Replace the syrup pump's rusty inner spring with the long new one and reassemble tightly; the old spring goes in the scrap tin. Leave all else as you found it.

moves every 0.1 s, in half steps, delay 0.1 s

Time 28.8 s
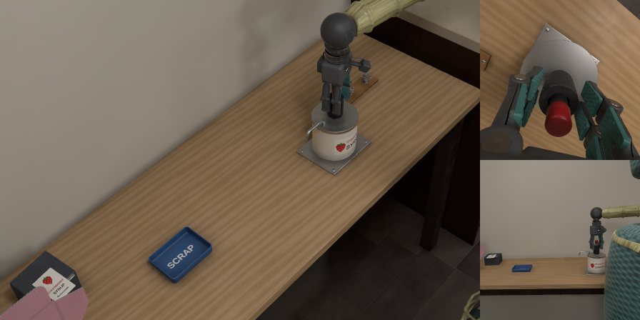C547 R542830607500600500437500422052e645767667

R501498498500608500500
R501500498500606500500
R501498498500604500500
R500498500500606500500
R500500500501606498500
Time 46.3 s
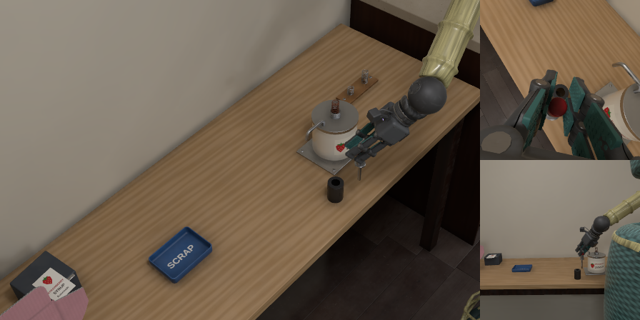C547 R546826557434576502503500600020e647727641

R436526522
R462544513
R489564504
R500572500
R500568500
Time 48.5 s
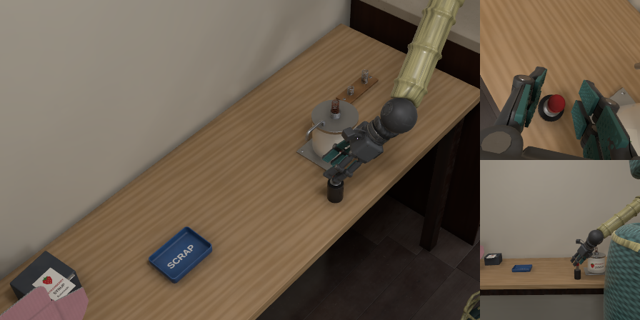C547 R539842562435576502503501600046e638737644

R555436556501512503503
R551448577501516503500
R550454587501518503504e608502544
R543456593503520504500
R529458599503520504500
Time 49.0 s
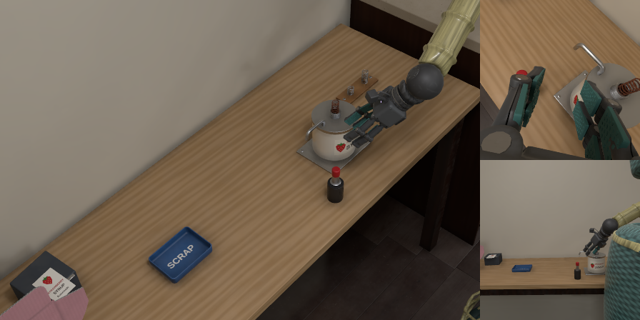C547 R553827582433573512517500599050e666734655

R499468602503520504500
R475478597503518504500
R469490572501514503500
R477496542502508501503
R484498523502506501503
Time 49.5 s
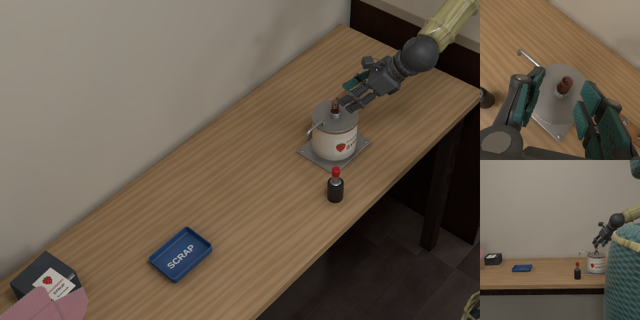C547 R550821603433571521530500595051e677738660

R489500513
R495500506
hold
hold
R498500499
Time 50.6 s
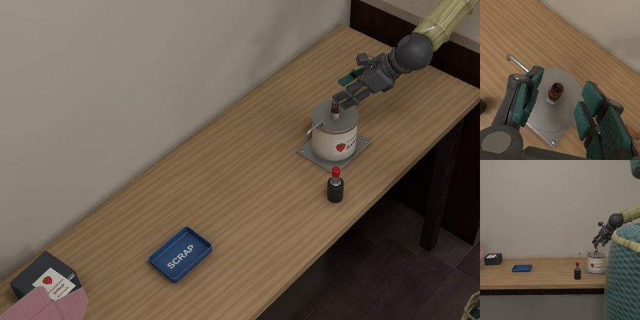C547 R545825606433571522531500595049e671740660

R469532509
R487512503
hold
hold
R500500500500500500474
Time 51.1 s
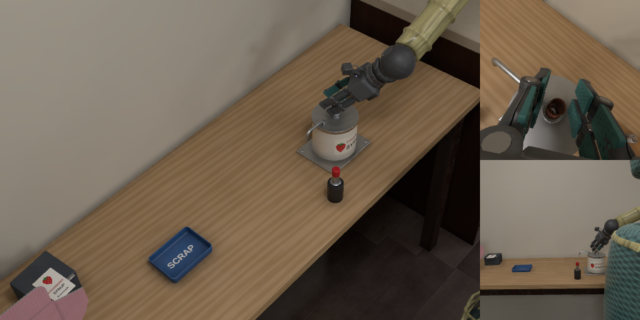C547 R539831608433571522532500595036e666741660

hold
hold
hold
hold
hold
R501480498
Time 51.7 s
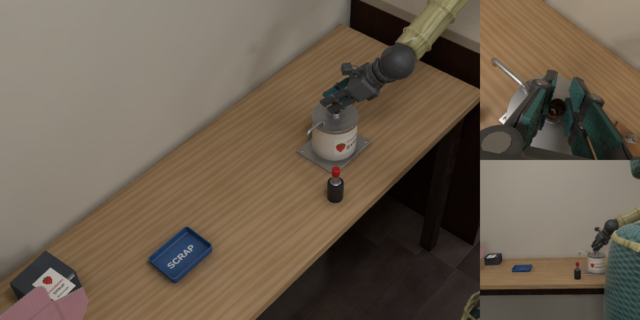C547 R539831608433571522531500595020e666741660

R497460496
R485444481500498500500
R467442463500496500500
R444460441500492500500
R431482423500488500500
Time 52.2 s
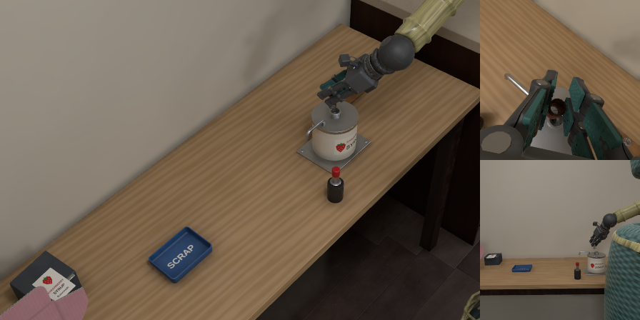C547 R534819603433571521529500596020e662734654

R425492416500488500500
R424490415501486503500
R424494415501486503500
R424498415499488502500
R424506415499488502500
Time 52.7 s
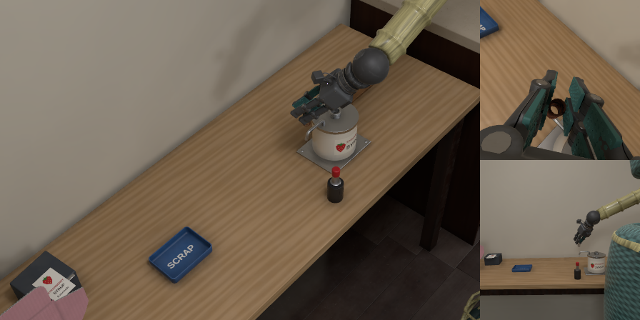C547 R514817580431571513518500598020e639730639

R425510416499486502500
R425516416499486502500
R426522419500486500500
R426530419500486500500
R428536420499486502500
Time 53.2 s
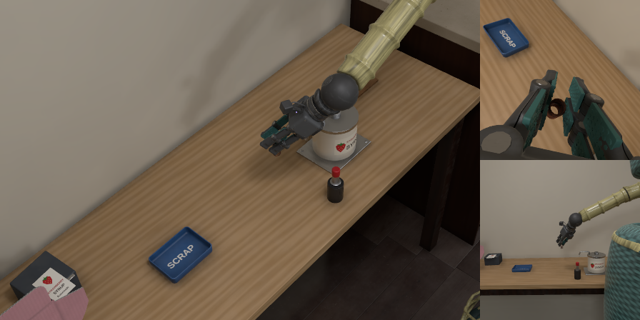C547 R494821558430571505506500600020e617735624

R429542423499488502500
R431546423499488502500
R433548424499486502500
R433550424499486502500
R433552427499488502500
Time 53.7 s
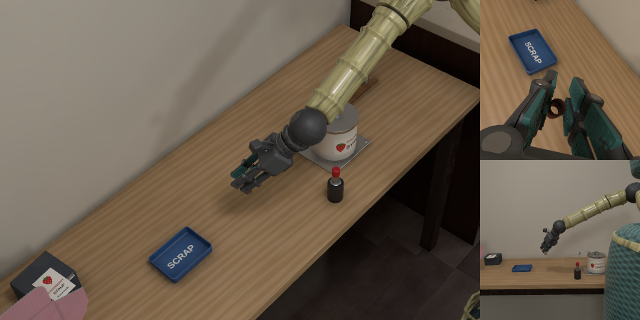C547 R475833536430571496494500600020e597747609

R434550430499488502500
R448540443501490503500
R463528462501492503500
R476516477
R486512484500498500500
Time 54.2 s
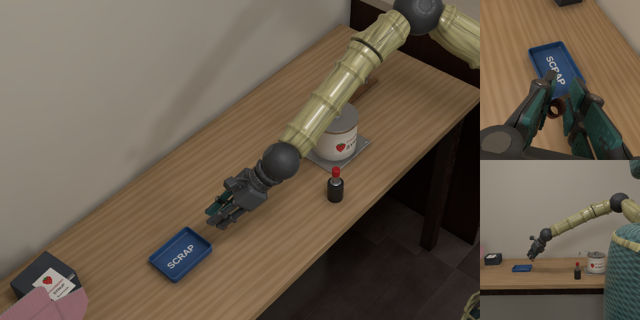C547 R461844521430571490486500599020e585758598

R491506491500498500500
hold
hold
hold
R464508496
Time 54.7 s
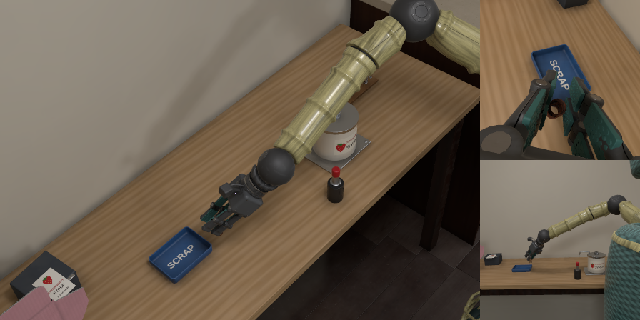C547 R459845520430571489485500599020e584759597

R427516491
R409524486
R410524487
R422528491
R434538494
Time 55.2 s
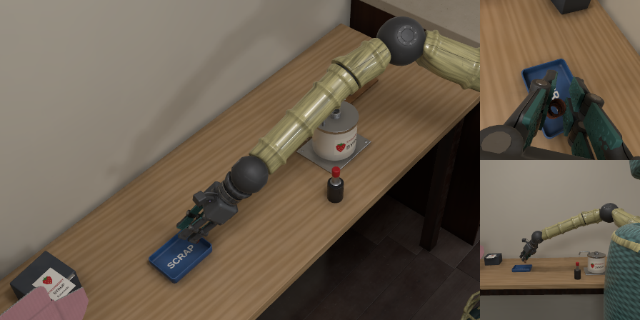C547 R440850517431572489484500599020e574776586

R460552496
R486558497
R499544502
R502528501
R500512500
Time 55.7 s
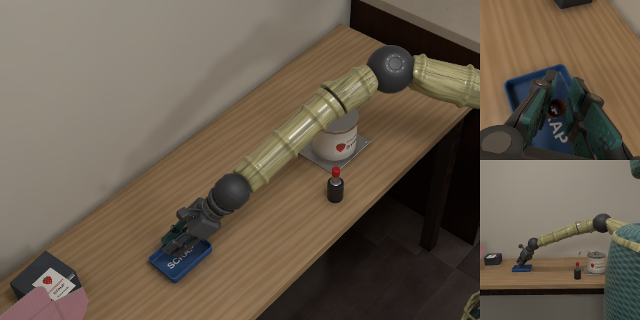C547 R433863517430571489485500599020e571786582

R501504498
hold
hold
R500500500500500500522
hold
hold
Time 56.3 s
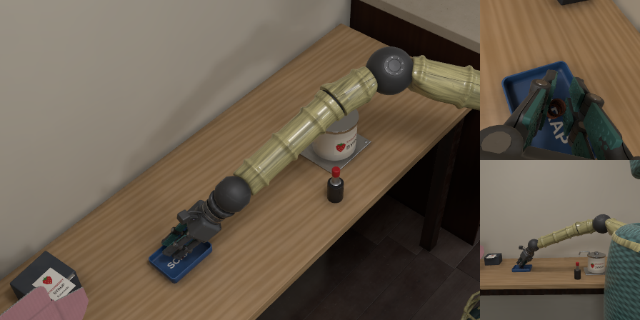C547 R433864516430571489485500599023e570786582

hold
hold
hold
R522468504
R547440514
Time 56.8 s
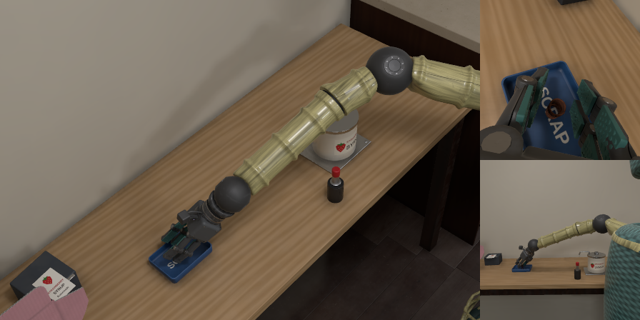C547 R434862516431571489485500599042e571783583

R561432539500504500500
R566448561498510499500
R566464579499512497500
R568468587499514497503
R567470591501514498500
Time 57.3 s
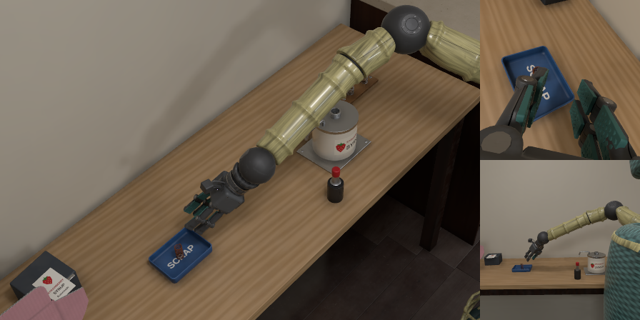C547 R452848533430571495493501600044e583764600

R567470591501514498500
R568472589500514496500e559448561
R568472589500514496500
R568470589501514498500
R567470591501514498500
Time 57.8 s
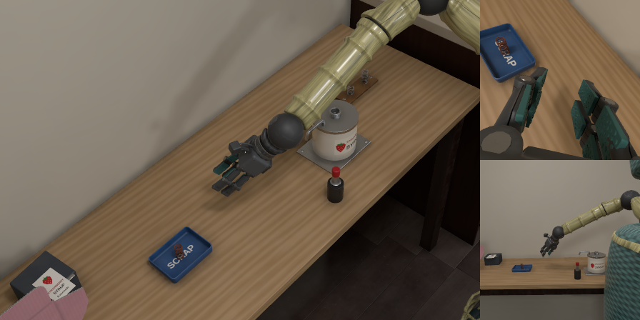C547 R469840557430571503506501600045e599750617

R567472591499514497500
R568472589499514497500
R568470589501516498500
R567470591501516498503
R566472588500514496500
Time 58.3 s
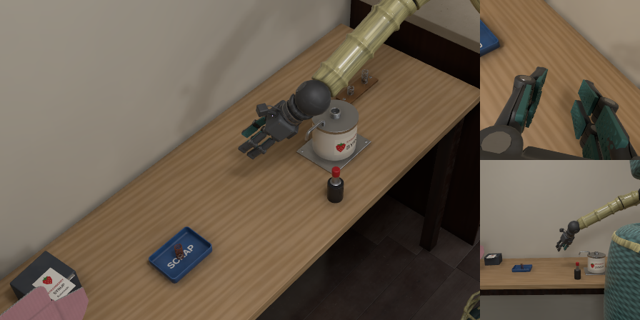C547 R487833581432572512519501598045e618742633

R568472589500514496500
R569474590501514498500
R570478588501516498500
R570482588501516498500
R572486589499516497500
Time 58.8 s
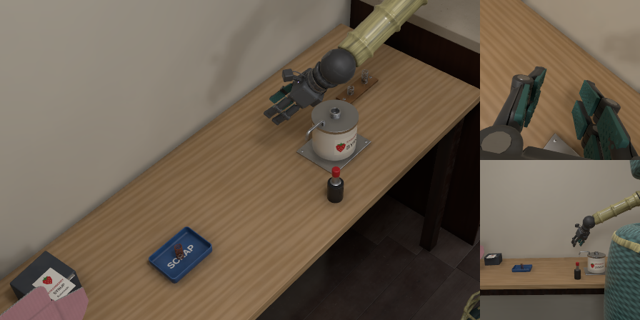C547 R506826604435573521532501595048e640738646

R575492588499516497500
R577496587501516498500
R578502585501516498500
R577508583501516498503
R578516581500516496500
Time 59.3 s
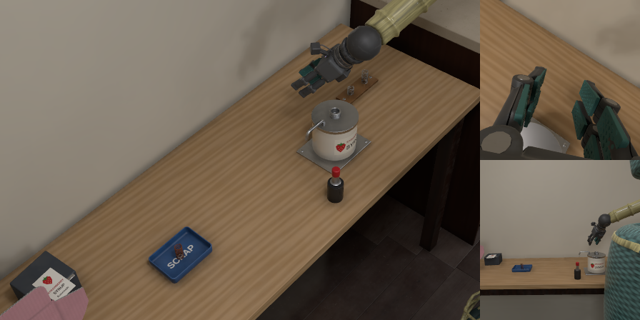C547 R526826627439574529545501590048e662740658

R579522579499514497500
R581530576501514498500
R582536574501514498500
R578544568501514498500
R579548566501516498500
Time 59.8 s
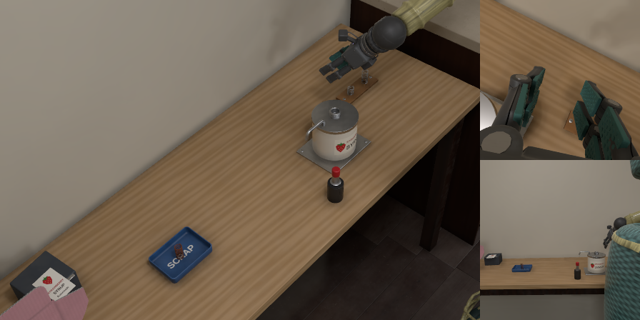C547 R548835648444574536555501583051e684749669

R580550564499516497500
R578550563499514497500
R577550560501514498500
R575548560501514498500
R558536544501510498500
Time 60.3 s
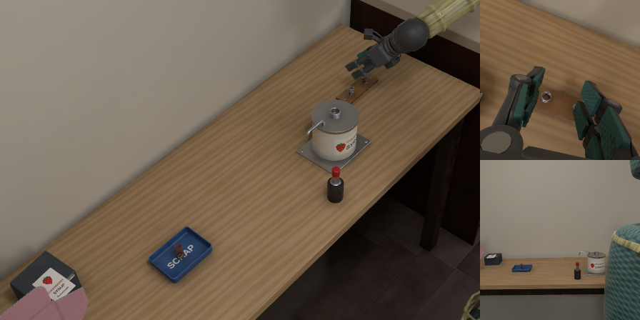C547 R569848665450575543566501575051e705765676

R536524527501506498500
R519512516501504498500
R511508510501504498500
R508504506
hold
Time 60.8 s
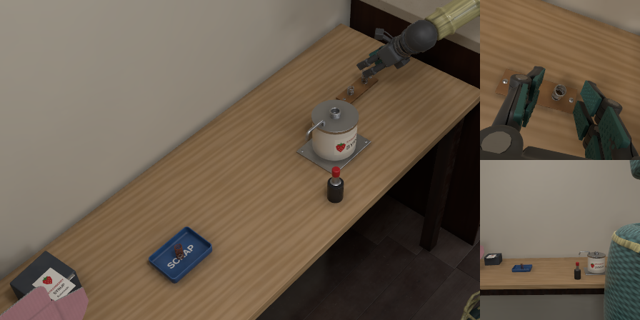C547 R575853670452576545569500573051e711770678

hold
R499498497
hold
hold
R486528515500500500492
R472554531500500500485
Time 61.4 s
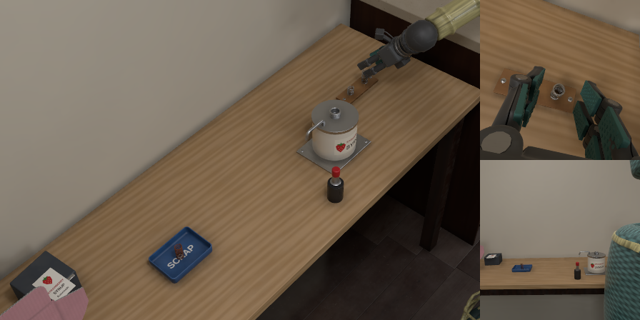C547 R575853670452575545569500573051e709770678

R470556530
R480534519
R491514509
hold
hold
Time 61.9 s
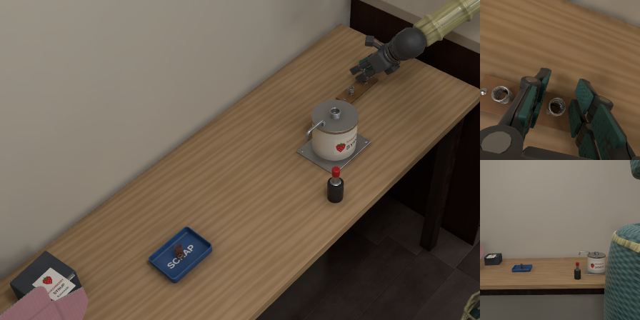C547 R569863676452576545569500573036e703771679

R501498498500500500474
hold
hold
hold
hold
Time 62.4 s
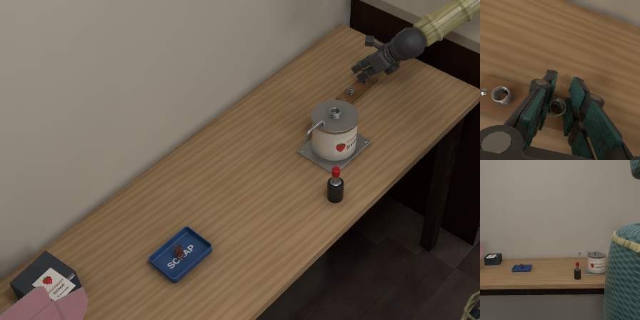C547 R569863676452576545569500573020e703771679

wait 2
R499480497
R499458497
R495436487500498500500
R487426471500496500500
R475432447500490500500
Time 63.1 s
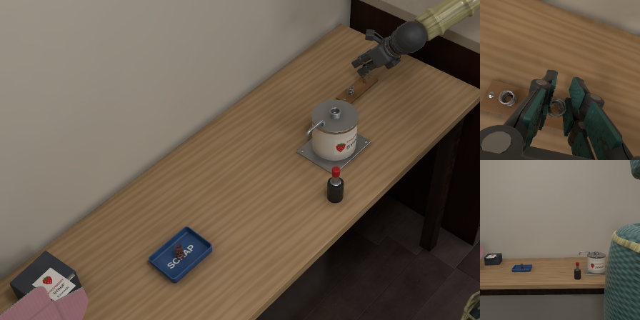C547 R569853674452576544568500573020e705766677

R464444424500486500500
R460452413500484500500
R459454411500482500500
R461454412500482500500
R460454413500482500500
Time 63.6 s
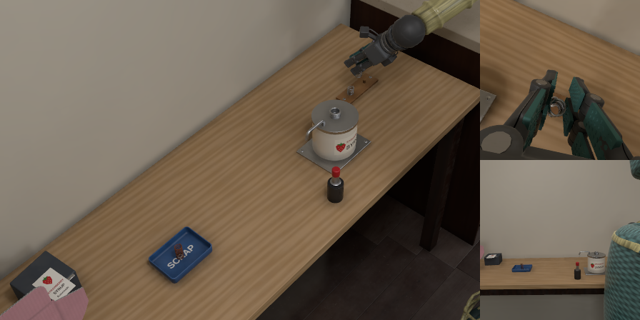C547 R559839654446576538557500582020e694753671

R459454411500482500500
R459456411500480500500
R459458411498482499500e456464476
R459460411497484501500
R458462410499484502500
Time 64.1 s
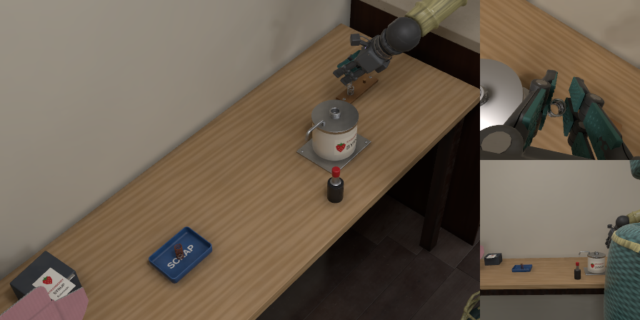C547 R548827630441576528543500590020e681741663

R459466411500484500500
R465478418500486500500
R470498434499488502500
R482520464
R495532488
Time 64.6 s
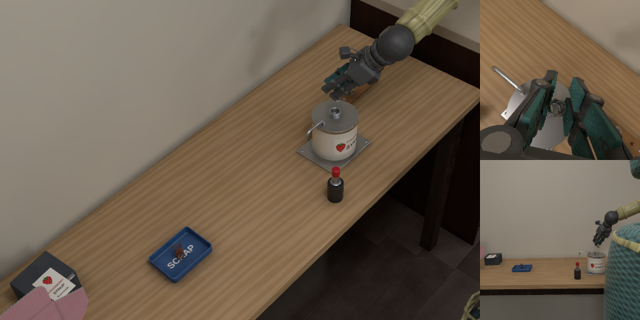C547 R539822609438575521532500595020e668734656

R500524500
R502510501
hold
hold
hold
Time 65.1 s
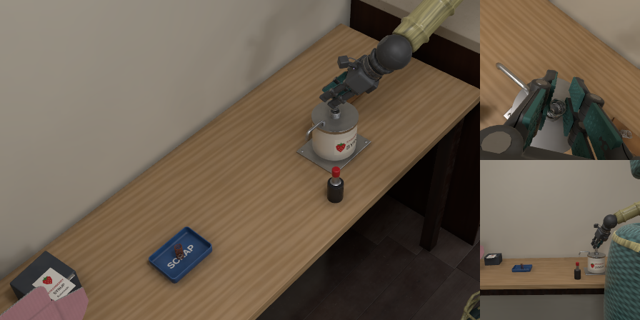C547 R539826608438575521532500595020e667736657

R500504500
R500508500
R500510500
R500510500
R501510498
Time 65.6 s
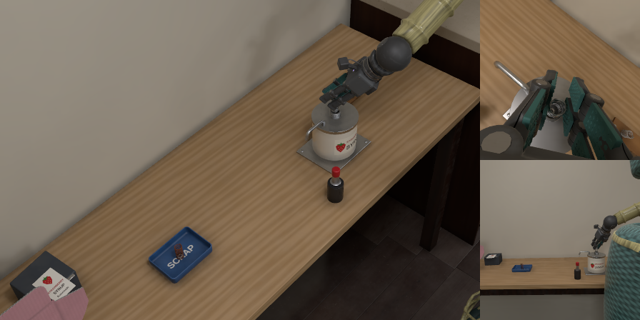C547 R539828608438575521532500595020e666737657

R501510498
R498510499
R498510499
R501510498
R501508498
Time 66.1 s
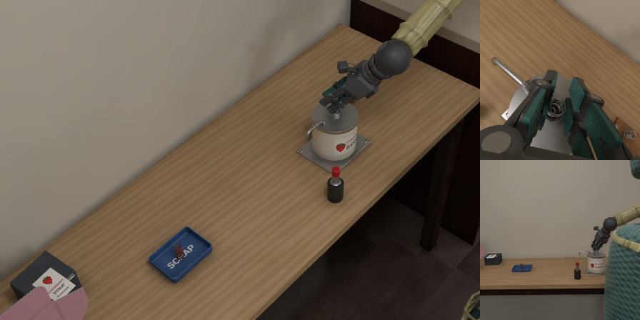C547 R539831608438575521532500595020e665738657

hold
R500502500
hold
hold
R500500500
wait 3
R500500500500500500524
hold
hold
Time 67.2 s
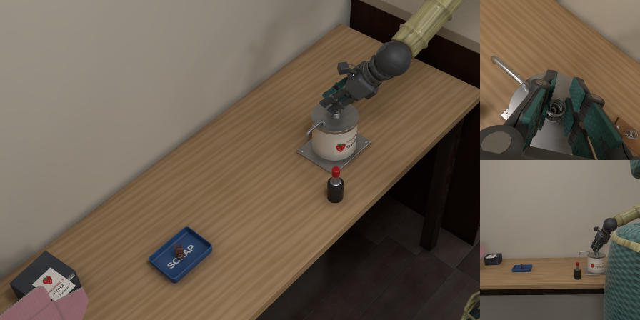C547 R539832608438575521532500595036e665738657

hold
hold
hold
R521468490
R542442478500498500503
R559448453500494500503
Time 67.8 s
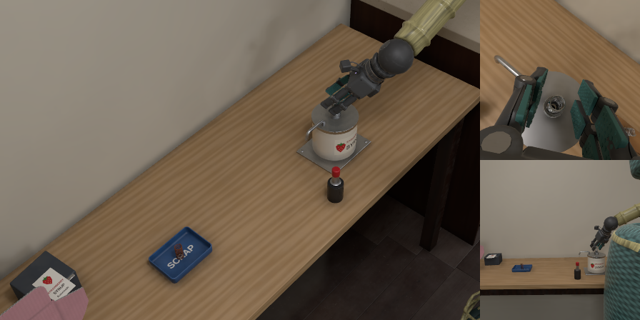C547 R543825606437575520531501595046e671735657

R561478430501488498500
R544506410501484498500
R525524401500482500503
R500538397500482500500
R479546398498480499500
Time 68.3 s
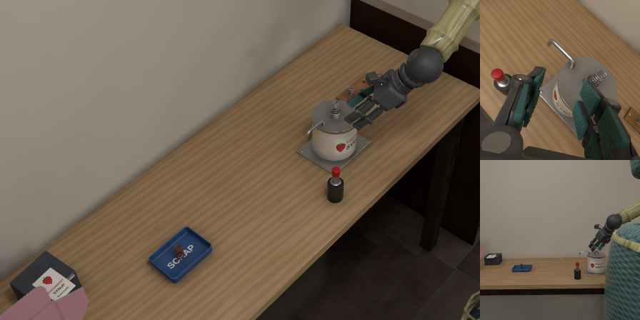C547 R553827583435575512518500598050e667730652

R466548403498480499500
R463544413498484499500
R468536429500486500500
R477526448500490500503
R488514474
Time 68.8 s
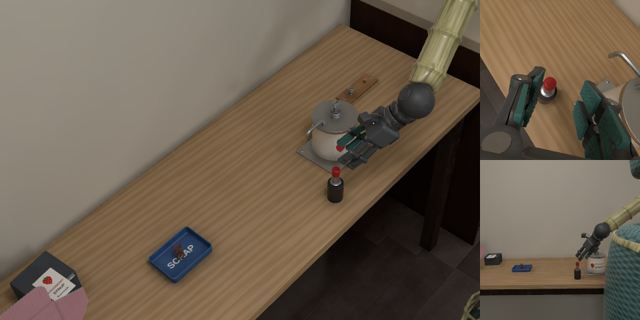C547 R545837562435576503504499600052e644731642

hold
R498500499499498502500
hold
R500500500
hold
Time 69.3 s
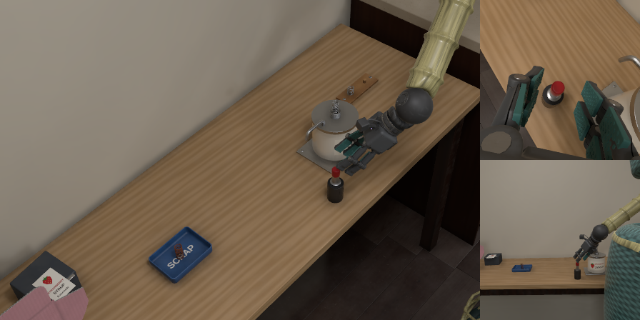C547 R544838561434575502503500600053e643732642

hold
R476526499500500500490
R453552499501500498483
R453556501
R469536500
R489514499499500502500
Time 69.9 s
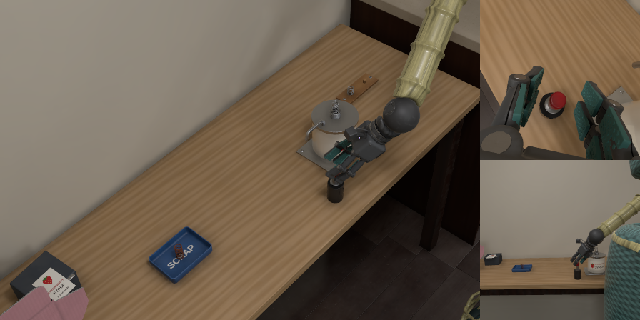C547 R536847561435576502503500600053e632738641

R497504501
hold
R500500500500500500474
hold
hold
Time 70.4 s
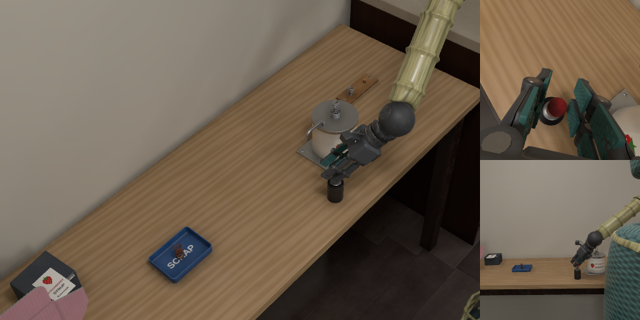C547 R535848561434575502503500600020e632739641

hold
hold
hold
R501462498
R500426500
R502408501
